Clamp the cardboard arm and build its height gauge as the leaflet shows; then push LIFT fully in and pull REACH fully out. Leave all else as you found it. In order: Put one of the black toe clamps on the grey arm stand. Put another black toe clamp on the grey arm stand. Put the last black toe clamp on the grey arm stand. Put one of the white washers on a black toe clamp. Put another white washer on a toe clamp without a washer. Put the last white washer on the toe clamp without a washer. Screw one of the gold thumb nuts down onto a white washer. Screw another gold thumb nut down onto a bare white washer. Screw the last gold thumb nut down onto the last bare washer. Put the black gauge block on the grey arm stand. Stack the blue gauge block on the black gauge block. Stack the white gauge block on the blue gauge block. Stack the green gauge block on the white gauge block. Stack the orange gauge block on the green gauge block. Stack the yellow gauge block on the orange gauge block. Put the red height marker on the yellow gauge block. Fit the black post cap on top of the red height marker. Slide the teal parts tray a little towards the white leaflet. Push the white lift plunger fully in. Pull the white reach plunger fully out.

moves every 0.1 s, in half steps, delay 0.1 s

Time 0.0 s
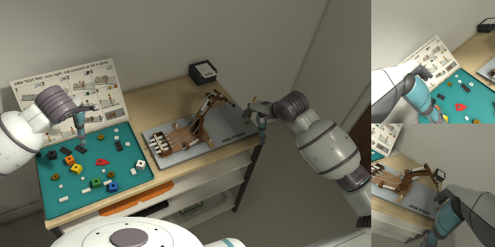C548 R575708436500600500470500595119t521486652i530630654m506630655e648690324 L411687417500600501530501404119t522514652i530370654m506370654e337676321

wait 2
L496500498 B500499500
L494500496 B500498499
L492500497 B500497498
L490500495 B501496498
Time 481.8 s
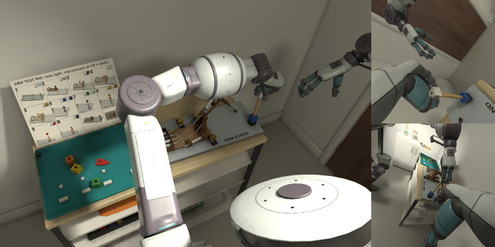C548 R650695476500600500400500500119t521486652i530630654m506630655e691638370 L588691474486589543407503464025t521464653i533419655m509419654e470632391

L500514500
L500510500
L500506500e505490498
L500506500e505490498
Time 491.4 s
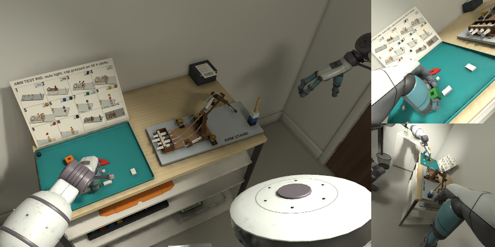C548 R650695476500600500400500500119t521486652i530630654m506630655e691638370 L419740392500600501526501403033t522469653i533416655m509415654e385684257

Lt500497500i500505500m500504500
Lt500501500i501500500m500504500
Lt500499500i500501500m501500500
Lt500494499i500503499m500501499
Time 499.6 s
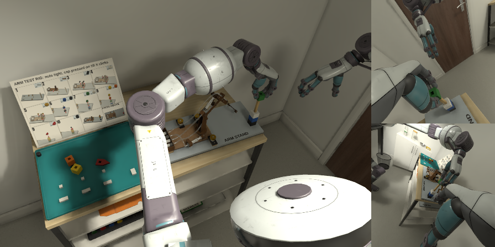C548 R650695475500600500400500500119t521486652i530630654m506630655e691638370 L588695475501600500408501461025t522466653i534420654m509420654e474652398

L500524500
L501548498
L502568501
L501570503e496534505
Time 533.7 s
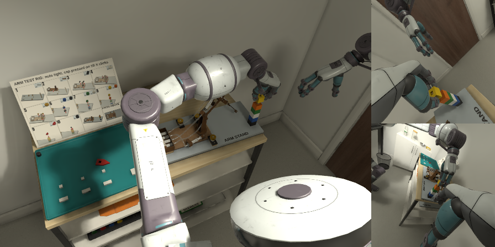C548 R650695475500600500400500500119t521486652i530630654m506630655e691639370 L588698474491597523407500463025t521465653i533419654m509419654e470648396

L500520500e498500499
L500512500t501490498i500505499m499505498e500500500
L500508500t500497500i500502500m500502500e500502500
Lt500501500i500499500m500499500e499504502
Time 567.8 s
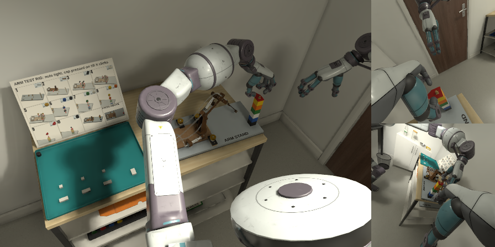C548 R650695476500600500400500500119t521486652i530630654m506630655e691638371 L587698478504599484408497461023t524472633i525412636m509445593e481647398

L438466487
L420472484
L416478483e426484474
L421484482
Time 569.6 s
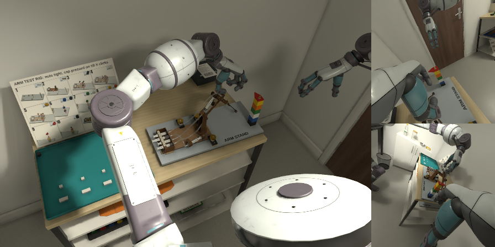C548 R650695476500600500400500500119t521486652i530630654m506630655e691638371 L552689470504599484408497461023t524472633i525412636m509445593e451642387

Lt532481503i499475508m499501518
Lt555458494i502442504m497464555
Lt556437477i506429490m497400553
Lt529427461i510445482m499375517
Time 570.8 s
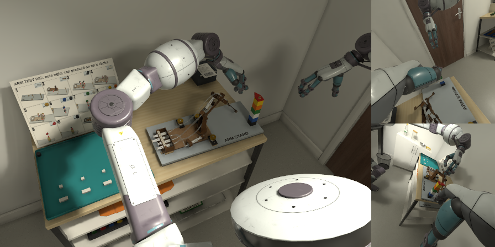C548 R650695476500600500400500500119t521486652i530630654m506630655e691638370 L552689470504599484408497461000t563407609i524407659m507423638e451642387

Lt475527492i500513497
Lm501503491
Lt496504498i500502500m501500494
L486502497t497503498i501506499
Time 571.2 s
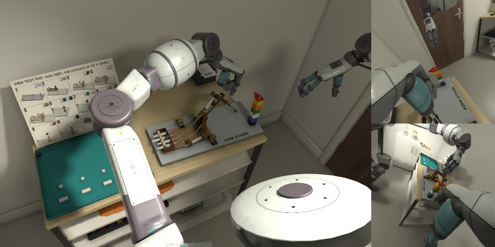C548 R650695476500600500400500500119t521486652i530630654m506630655e691638371 L552689470504599484408497461000t532442601i525434655m508447596e451642387

L461508490503498499500m500499498
L433514485e439508469
L411516480503498497500e426508459
L401518478503496497500e420510452
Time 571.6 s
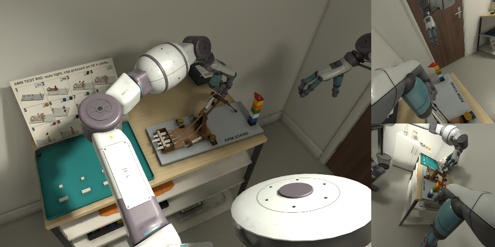C548 R650695476500600500400500500119t521486652i530630654m506630655e691638370 L542691468504599486409498460000t530445600i526440654m509446593e444643384

L399520478503496499500e422514448
L400520476503498499500e424522447
L400522476503498499500e429524447
L399520478501496498500e434520445
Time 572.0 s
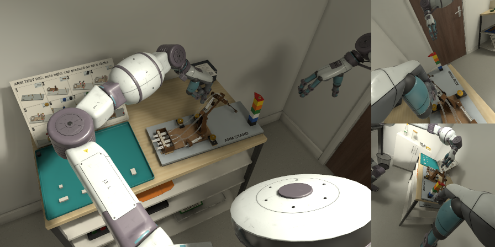C548 R650695476500600500400500500119t521486652i530630654m506630655e691638370 L520696463506599489410501457000t530445600i526440654m509446593e426647372

L399520478501496498500e439522444
L399520478503496499500e441524443
L401522478e447520444
L401520477503498499500e450522443
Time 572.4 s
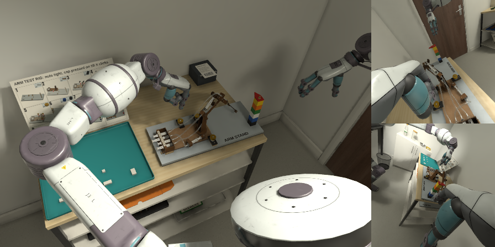C548 R650695476500600500400500500119t521486652i530630654m506630655e691638370 L497700458508599492411503454000t530445600i526440654m509446593e412652360

L401522477503498499500e453524442
L399520478503496499500e456524443
L399518478503496499500e461518443
L400522476503496499500e465518444
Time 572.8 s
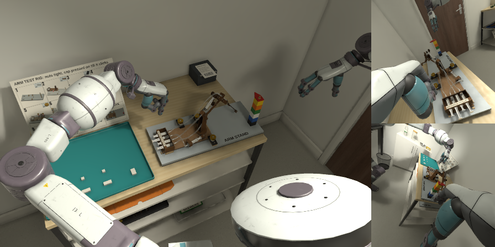C548 R650695476500600500400500500119t521486652i530630654m506630655e691638370 L476705454509599495412506452000t530445600i526440654m509446593e401657347

L401522478503496499500e466524445
L401522478e471524449
L401522478503498499500e475518451
L401522477504496500500e477516451
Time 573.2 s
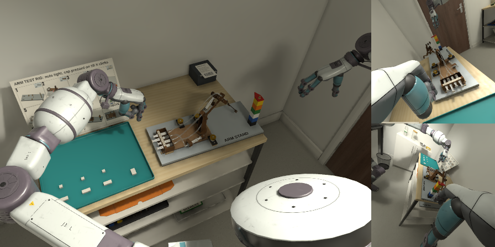C548 R650695476500600500400500500119t521486652i530630654m506630655e691638370 L454710449511599497413508451000t530445600i526440654m509446593e394662334

L399520478e479516450
L399522478503496499500e483516458
L401522478503496499500e484514459
L401522477e487512462
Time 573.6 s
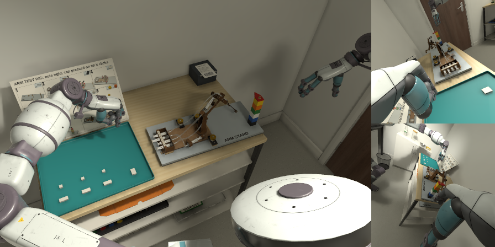C548 R650695476500600500400500500119t521486652i530630654m506630655e691638370 L432714444512599501415511448000t530445600i526440654m509446593e389665324

L401522477502498501500e490512468
L401522478504496500500e491512470
L401522478504496500500e492512477
L401524477503496499500e494510478
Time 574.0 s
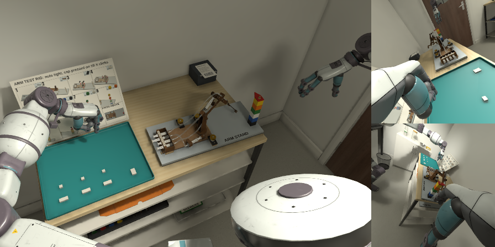C548 R650695476500600500400500500119t521486652i530630654m506630655e691638370 L410719439513599504416513447000t530445600i526440654m509446593e386668316

L401526477502496501500e496510483
L401524479502498501500e499510493
L401522478504498500500e499508497
L403526477504496500500e499508502
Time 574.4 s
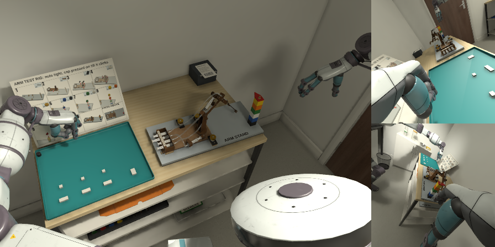C548 R650695476500600500400500500119t521486652i530630654m506630655e691638370 L388724434514599507418515445000t530445600i526440654m509446593e385671313

L407524479502496501500
L413524481502496501500
L424524484
L436520487502498501500
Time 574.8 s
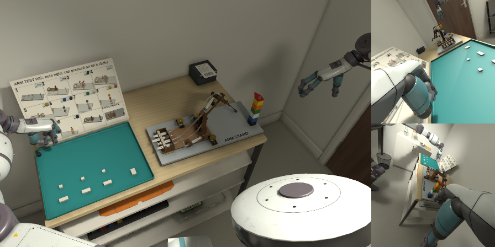C548 R650695475500600500400500500119t521486652i530630654m506630655e691637370 L368730430514598510420517443000t530445600i526440654m509446593e386673314

L448516489
L461514490501498503500
L473512493
L478510495
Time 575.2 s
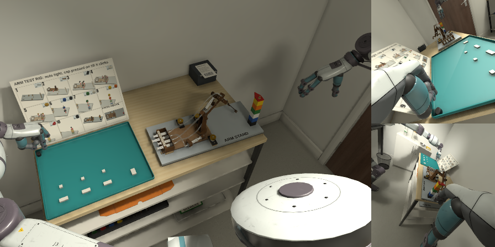C548 R650695476500600500400500500119t521486652i530630654m506630655e691637370 L357733427514598511420518443000t530445600i526440654m509446593e387675319

L486508498500498500500
L490506498
hold
L498502499
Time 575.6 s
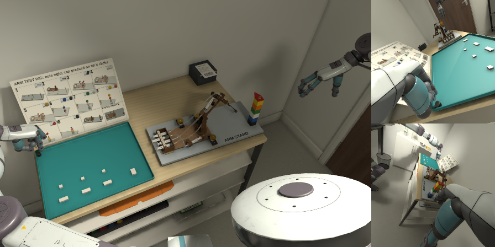C548 R650695476500600500400500500119t521486652i530630654m506630655e691637371 L354735427514598511421518442000t530445600i526440654m509446593e388676320

hold
hold
hold
Re499508502 L499514502e500514500
L499528502
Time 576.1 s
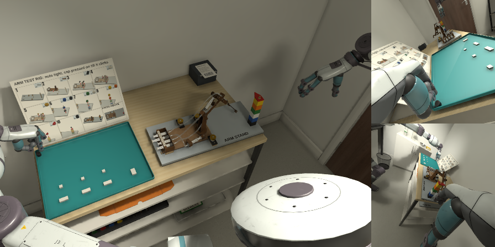C548 R650695476500600500400500500119t521486652i530630654m506630655e691637371 L354735427514598511421518442000t530445600i526440654m509446593e388676321

L499528502
L499518502502500501500
L501516498
L500514500
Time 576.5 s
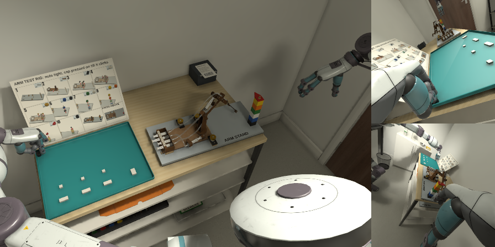C548 R650695476500600500400500500119t521486652i530630654m506630655e691638370 L354741427514598512421518442000t530445600i526440654m509446593e388680321

L496508500
L491504501
L487500499
L487500499
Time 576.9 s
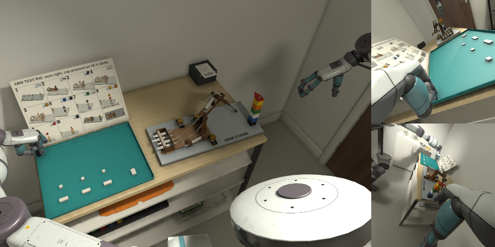C548 R650695476500600500400500500119t521486652i530630654m506630655e691638371 L353742427514598512421518442000t530445600i526439654m509446593e388680322

L486500497
L486500497i500503499
L493494497
L498486499
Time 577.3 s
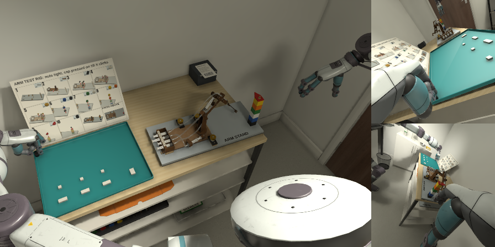C548 R650695476500600500400500500119t521486652i530630654m506630655e691638370 L351742427514598512421518442000t530445600i526439654m509446593e389681325

L500476500i500503499
L500468500i500504499
L498462499i500502499
L498460499i500501500
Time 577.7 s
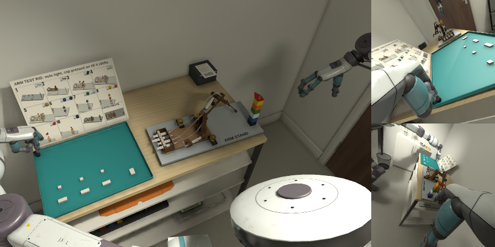C548 R650695476500600500400500500119t521486652i530630654m506630655e691638371 L350736427514598512421518442000t530445600i526441653m509446593e389679324

L498462499
L498468499i500499501
L498482499i500501500e500486506
Li500499500
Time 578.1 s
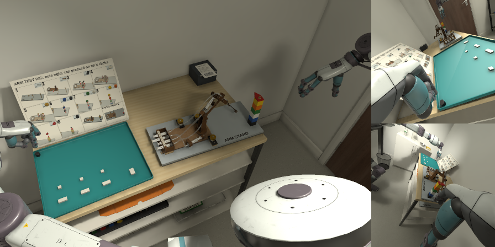C548 R650695476500600500400500500119t521486652i530630654m506630655e691638371 L350729426514598512420518442000t530445600i526440654m509446593e389677323

Li500501500
L500502500
hold
Li500502499
L502502501i500501500
L508512501500498500500i500501500
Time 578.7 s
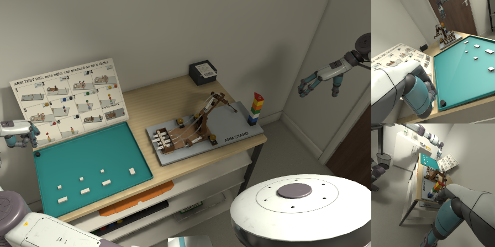C548 R650695476500600500400500500119t521486652i530630654m506630655e691638371 L350728427514598512421518442000t530445600i526441653m509446593e389675324

L514522502500496500500i500499500
L513526501500494500500
L511522500
L508514501500498500500i500499500
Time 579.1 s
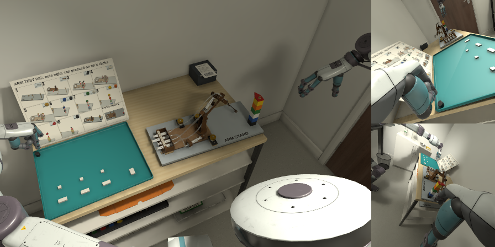C548 R650695476500600500400500500119t521486652i530630654m506630655e691638371 L352732427513598512422518440000t529446600i526440654m509446593e387677320

L504508502500498500500
hold
hold
L500500500
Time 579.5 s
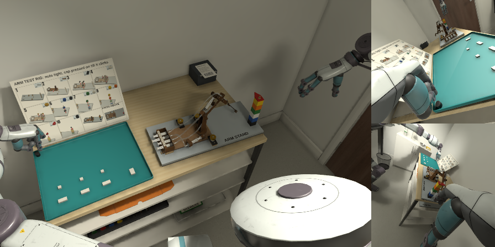C548 R650695476500600500400500500119t521486652i530630654m506630655e691638371 L353735427513598512423518439000t529446600i526441653m509446593e387677319

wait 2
L500516500
L500530500
L500530500
L500522500
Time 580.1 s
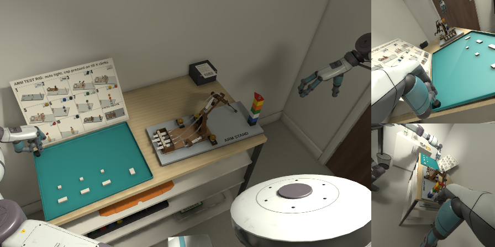C548 R650695475500600500400500500119t521486652i530630654m506630655e691638370 L353738427513598512423518439000t529446600i526441653m509446593e387679319

L500516500
L498514499
L494508498
L490504498
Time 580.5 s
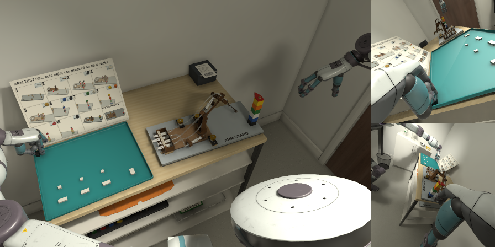C548 R650695476500600500400500500119t521486652i530630654m506630655e691638370 L353742427513598512423518439000t529446600i526441653m509446593e387680320

L487500499
L487498499
L496492500
L500484500
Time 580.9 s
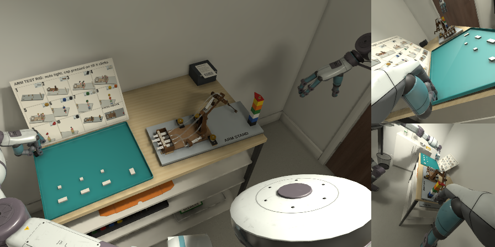C548 R650695476500600500400500500119t521486652i530630654m506630655e691638370 L351742427513598512423518439000t529446600i526440654m509446593e388681322

L501476498
L501470498
L500464500
L497460501e500480500
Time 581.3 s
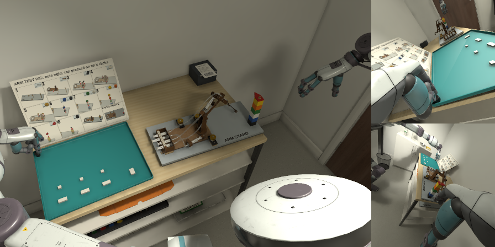C548 R650695476500600500400500500119t521486652i530630654m506630655e691638371 L351737427513598512423518439000t529446600i526440654m509446593e388679321

L498462499
L498466499
L498480499
hold
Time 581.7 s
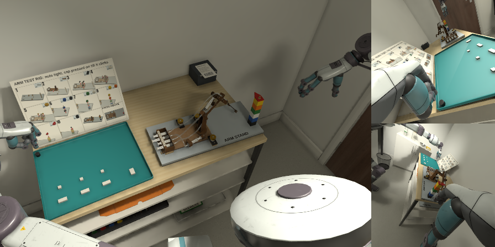C548 R650695476500600500400500500119t521486652i530630654m506630655e691638371 L350729427513598512423518439000t529446600i526440654m509446593e387676320

hold
hold
hold
L506512507500502500500
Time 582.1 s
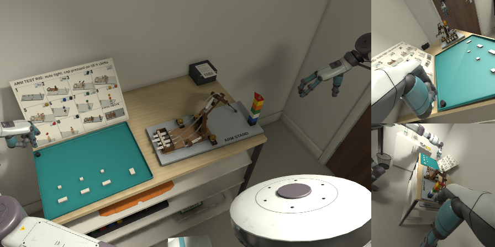C548 R650695476500600500400500500119t521486652i530630654m506630655e691638370 L350728427513598512423518439000t529446600i526440654m509446593e388676320

L510524513
L510528513500504500500
L507524509
L504516506501502498500
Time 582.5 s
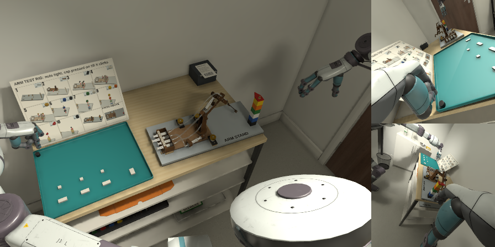C548 R650695476500600500400500500119t521486652i530630654m506630655e691638370 L352733429513598512422518441000t529446600i526440654m509446593e388677323

L501508503
hold
hold
hold
L500516500
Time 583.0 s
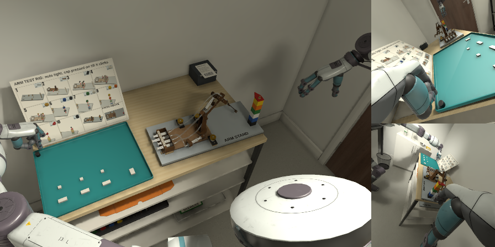C548 R650695476500600500400500500119t521486652i530630654m506630655e691638370 L352735429514598512421518441000t529446600i526440654m509446593e389678325

L500530500
L500530500
L500522500499500502500
L500516500
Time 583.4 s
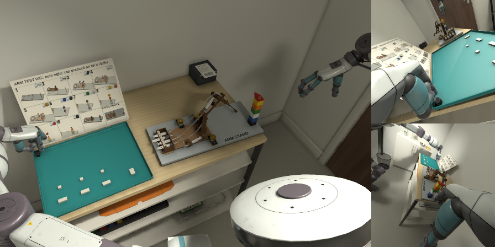C548 R650695476500600500400500500119t521486652i530630654m506630655e691638370 L352740429514598512421518441000t529446600i526440654m509446593e389680325

L501514498
L497508497
L493502495
L493500495
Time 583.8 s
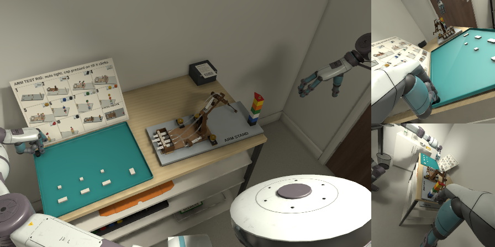C548 R650695476500600500400500500119t521486652i530630654m506630655e691638370 L352742429513598512421518441000t529446600i526440654m509446593e389681325

L493498495
L498492499
L501484503e500488500
L501476503e499484502
